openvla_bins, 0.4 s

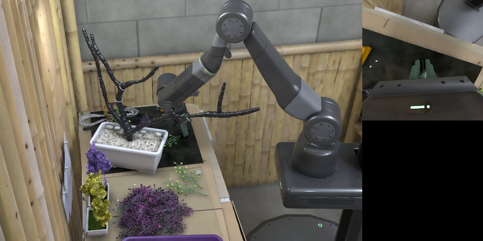R 8 40 1880, 23 69 69, 53 50 -68, 15. Base. Camera 1906, 0 -81 -59

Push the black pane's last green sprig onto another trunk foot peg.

128 131 130 128 128 128 34 128 128 128
